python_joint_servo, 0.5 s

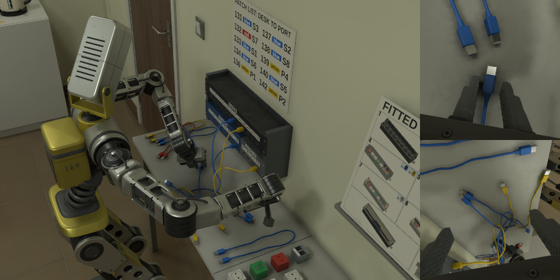R joints 102 80 -105 87 124 -83 -85, 413 -389 186, 2 53 -85, -100 3 0, 100. L joints 88 13 -122 102 50 -79 -17, 456 75 24, 51 24 -83, 77 -56 31, 28. Torso joints 375. Base. Camera -209 -1341 1245, 37 73 -57, 89 -45 0
right.servo_j([1.781, 1.390, -1.836, 1.510, 2.166, -1.447, -1.480])
right.gripper.move(0.100)
left.servo_j([1.538, 0.219, -2.129, 1.784, 0.873, -1.371, -0.301])
left.gripper.move(0.028)
torso.move(0.375)
base.move(0.000, 0.000, 0.000)

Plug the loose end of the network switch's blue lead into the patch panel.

left.servo_j([1.535, 0.219, -2.130, 1.782, 0.871, -1.370, -0.301])
left.gripper.move(0.000)
